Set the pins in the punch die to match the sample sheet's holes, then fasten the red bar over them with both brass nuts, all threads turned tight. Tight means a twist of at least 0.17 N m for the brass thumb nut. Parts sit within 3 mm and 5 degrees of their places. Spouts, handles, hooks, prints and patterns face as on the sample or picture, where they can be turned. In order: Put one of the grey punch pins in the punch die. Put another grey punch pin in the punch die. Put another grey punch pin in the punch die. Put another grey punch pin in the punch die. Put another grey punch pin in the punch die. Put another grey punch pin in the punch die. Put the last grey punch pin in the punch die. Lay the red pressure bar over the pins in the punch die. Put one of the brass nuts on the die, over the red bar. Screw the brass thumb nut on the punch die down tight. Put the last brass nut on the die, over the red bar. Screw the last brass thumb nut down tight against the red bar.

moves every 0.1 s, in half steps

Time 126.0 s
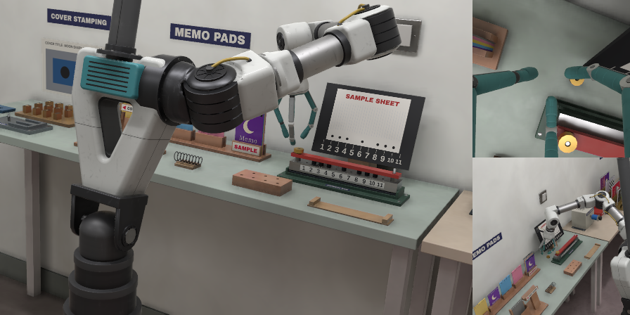C516 R545610696512596525578507438039t500474699i522513699m478513699e569526595

R481494489484454492500e493502514
R481496489484456492500e492504516
R479498486483454494500e493504513
R481500487485454495500
R481500487485454495500
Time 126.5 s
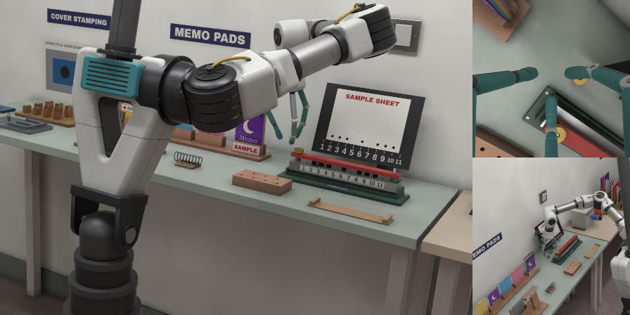C516 R541610693509598518594497466039t500474699i522513699m478513699e567526598

R484504486487454495500
R491508488486454497500
R498510489485454499500
R505512493485454499500
R511512498485454499500
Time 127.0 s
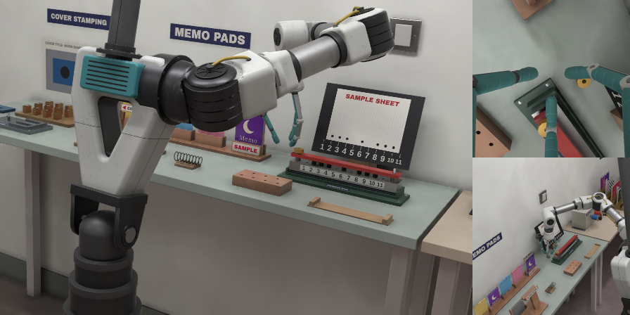C516 R540612690506599510600494499039t500474699i522513699m478513699e567528600

R515512501485454499500
R516510502485454499500
R516510502487452500500
R518508504487452500500
R519508507489452502500
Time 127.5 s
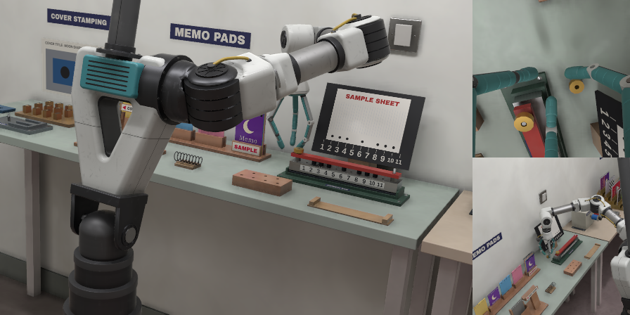C516 R543614690504600502594495532039t500474699i522513699m478513699e566532603

R523510506489460502500
R531514509491470501500
R545520510
R560530515498492499500
R563534514
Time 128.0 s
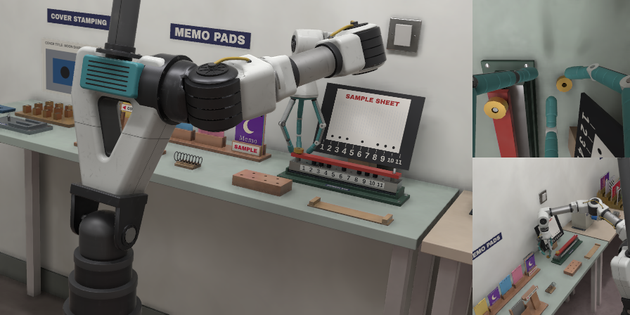C516 R551618692503600497586499551039t500474699i522513699m478513699e565537606

R553532513e501526509
R533524508e499518508
R516510504e499508504
hold
hold
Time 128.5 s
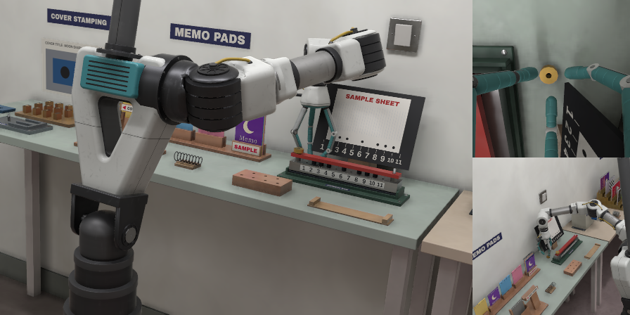C516 R559623694503600497586499551039t500474699i522513699m478513699e565540607

R498498499
hold
R498500499
R495508496
R493516495
R492524493
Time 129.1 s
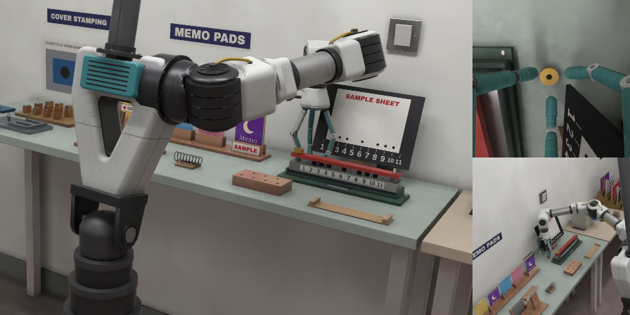C516 R558625693503600498586498551039t500474699i522513699m478513699e566540607

R493528495
R495526496
R497522497t500502500i498499500m501499500
Rt500508500i493496500m506496500
R498506499t500501500i499499500m501499500
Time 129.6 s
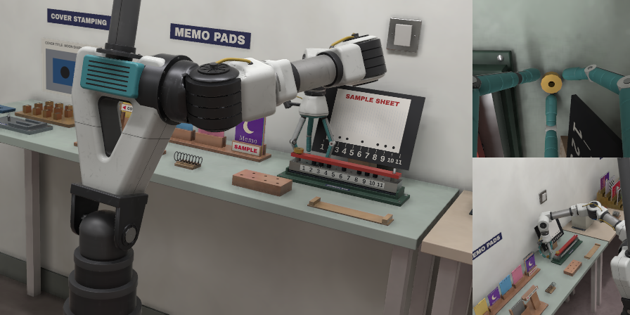C516 R558630693503600498586498551029t500480699i518511699m481511699e566542606

Rt500506498i492495498m508495498
Rt500502500i498499500m501499500
R496498499t500503501i497498501m503499501
Rt500501500i497498500m502499500
Rt500509497i487492495m513493496
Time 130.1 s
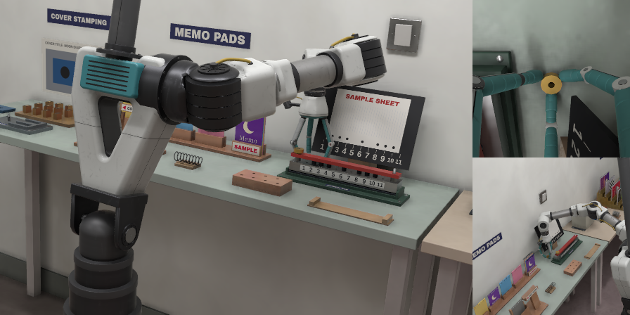C516 R558630693503600498586498551023t500482699i515509699m484509699e566543607

Rt500516493i478487490m522487490
Rt500517493i477487489m523487489
R496494499t500513495i481491492m519489492
R489482494497498501500t500512496
R484464492496496501500m518488492
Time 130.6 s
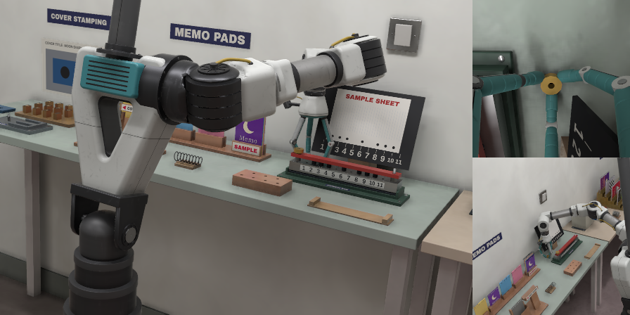C516 R557629692503600497586499552020t500484697i514507698m486509698e566543606

R481432493495490502500
R487402493495484502500
R499382478499480502500
R511380451502478501500e521446448
R520400414504478499500e543450409
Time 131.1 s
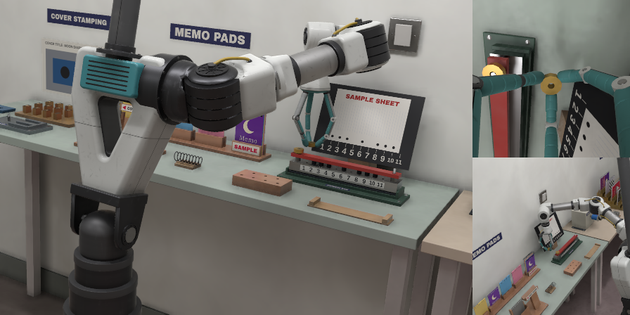C516 R557610688502600496579500561020t500484697i514507698m485509698e567535603

R525428384504480501500t500514496i478491491m521486491e555462382
R533454367503482503500t500515495i476490490m523486490
R545470363503484503500
R563478372501484503500
R582486383501482503500
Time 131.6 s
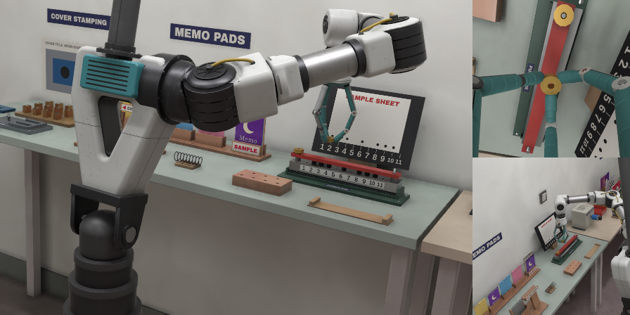C516 R566601662502600500571499571020t500484697i513507698m485508698e578530576

R603492403499484504500
R618498419499486502500e523526413
R629502431499492502500e516522431
R630508438e511522445
R621518446e509524457
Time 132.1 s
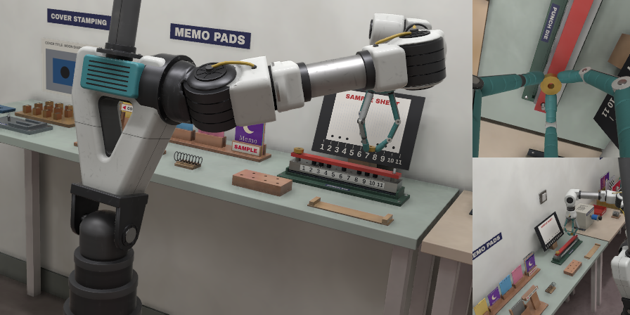C516 R591602646499600500565500576020t500484697i513507698m485508698e583535558

R605528455
R575534469
R545534482
R519524490
hold
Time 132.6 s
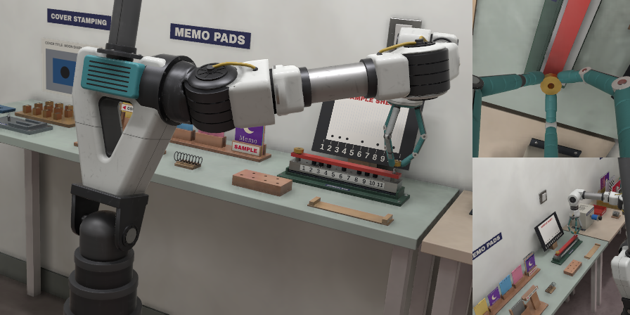C516 R604609641499600500565500576020t500484697i513507698m485508698e584539553

hold
hold
hold
R496500501
R495502502
R495506502t500514495i477491490m524486489
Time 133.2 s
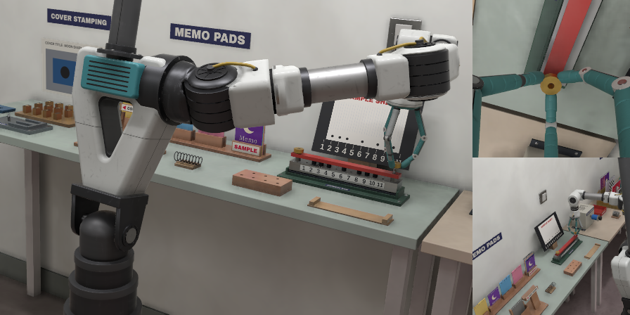C516 R604610641500600500565500576020t500484697i513507698m485508698e584539553

R497508503
R497510501
R497510501
R496506499
R496502499
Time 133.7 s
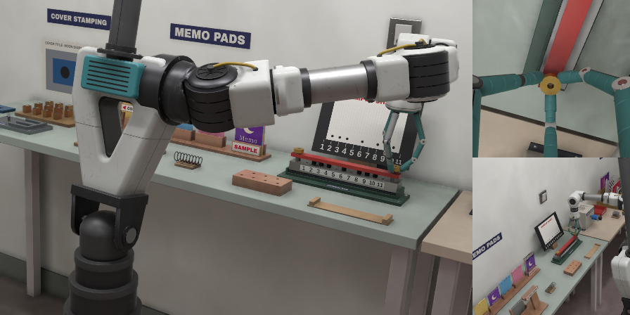C516 R604612641500600500565500576020t500483697i513507698m485508698e584540554

hold
hold
hold
R498498499500544500500
R498498499500588500500e499498502
R498498499500626500500
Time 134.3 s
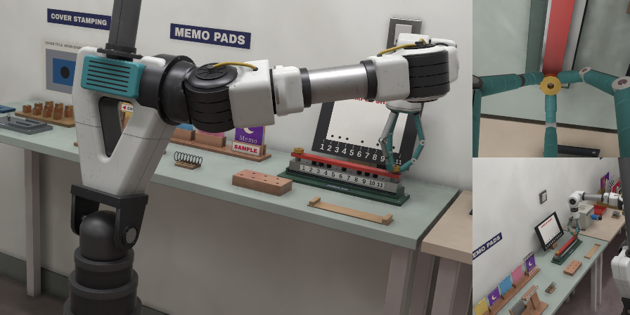C516 R604612641500600500583500555019t500483697i513507698m485508698e584540554

R499498497500638500500
R499498497500642500500e499496502
R499498497500644500500
R496498499500644500500
R496498499500644500500
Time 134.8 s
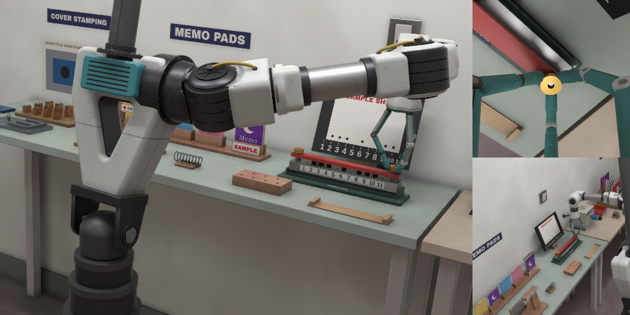C516 R604612641500600500592500460020t500484697i514507698m486508698e584539554

R496498499502644501500e500494500
R496498499500644500500
R496498499500644500500
R496498499500644500500t500514497i475491491
R496498499501644498500
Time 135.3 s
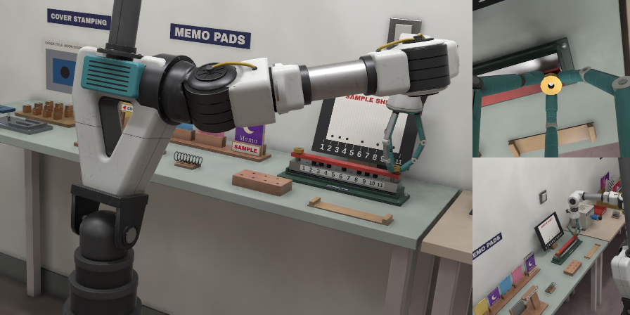C516 R604612641500600500514500401020t500484698i514507698m486509698e584537554

R496498499501644498500e500496500
R496500501500644500500
R496500501500644500500
R496500501500644500500e499494504
R496500501500642500500
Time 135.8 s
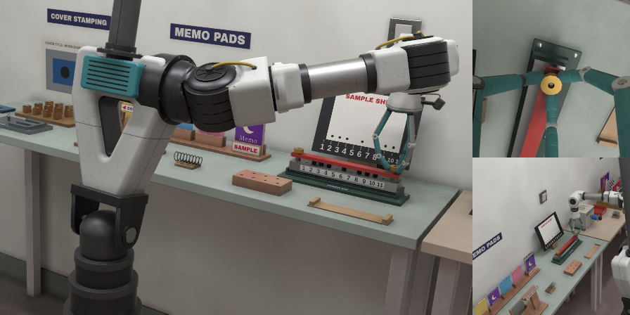C516 R604612641500600500424500435020t500484698i514507698m486509698e583536553

R496500501500642500500
R496500501500644500500t500514495i475492490
R496500501500644500500
R497500501500644500500
R497500501500644500500
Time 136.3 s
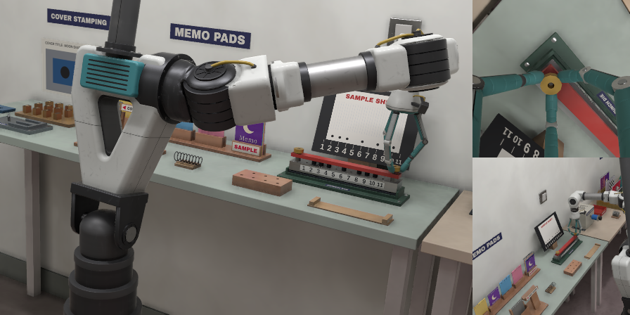C516 R604612641500600500405500530020t500483698i514507698m486508698e583535554

R497500501500644500500
R497500501500644500500
R497500501500644500500
R497500501500644500500
R497500501500636500500e497496501
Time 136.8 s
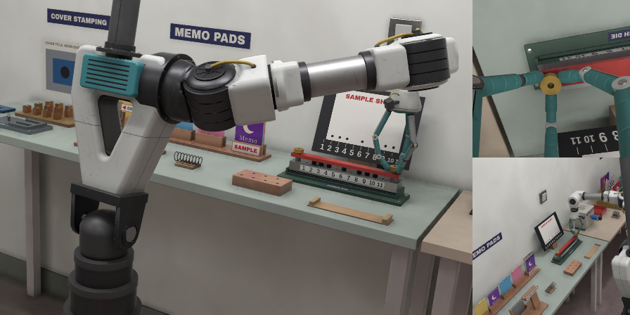C516 R604612641500600500475500597020t500483698i513507698m486508698e583535554

R497500501500598500500
R498500499500556500500
hold
hold
hold
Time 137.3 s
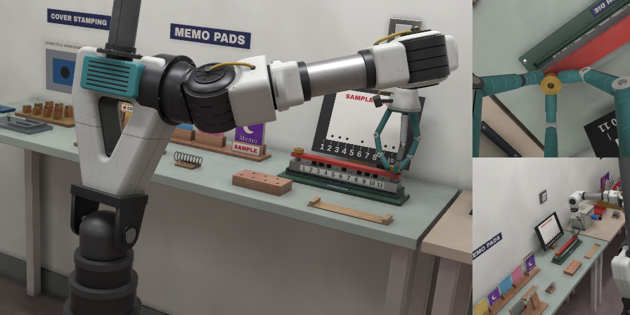C516 R604612641500600500509500600020t500483698i513507698m485508698e583534554

hold
R498498499t500507498i487496496m512493496
R498498499501490498500t500501500i500500501m500500501
R498496499501452498500t500499500i501500500m499500500
R498498499500408500500t500499500i501501500m499501500
R498498499500372500500t500498499i501501499m499501499e501508503
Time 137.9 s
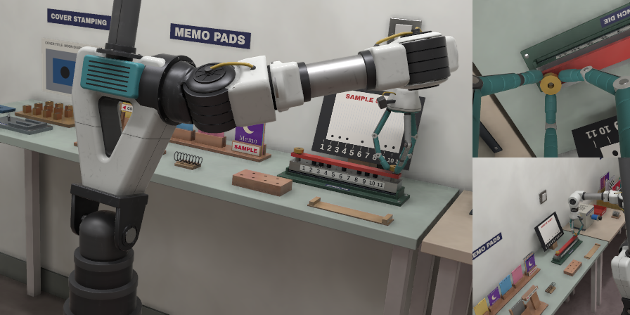C516 R604612641500600500479500598024t500481698i515509699m483509698e583534554

R498498499500358500500t500498500i502501500m498501500
R498496499500354500500t500497500i503501500m498502500
R498496499500352500500t500498500m499501500
R498496499500352500500i503502500m499501500
R497496501500352500500t500498501m498501501e501510503
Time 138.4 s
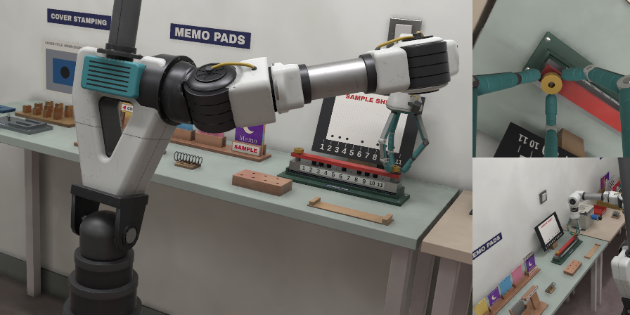C516 R604612641500600500405500533031t500478698i519511699m481511698e583536554

R496496499500352500500t500497501i503502501
R496496499501352498500m498501501
R496498499501352498500
R496498499500352500500m499501500e501508498
R496498499500352500500m499501500
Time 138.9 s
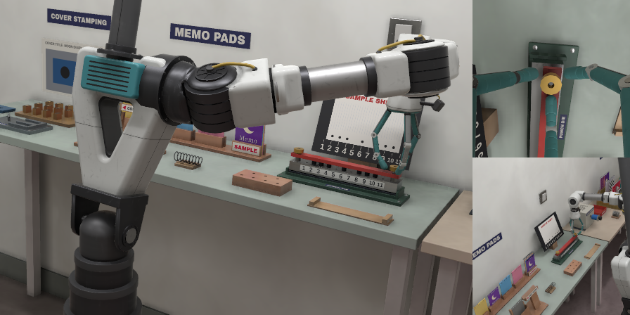C516 R604612641500600500424500435036t500475699i521512700m479512699e584538553

R497496501500352500500
R497496501500352500500
R498496499500352500500e501508503
R496496499500352500500
R496496499500350500500
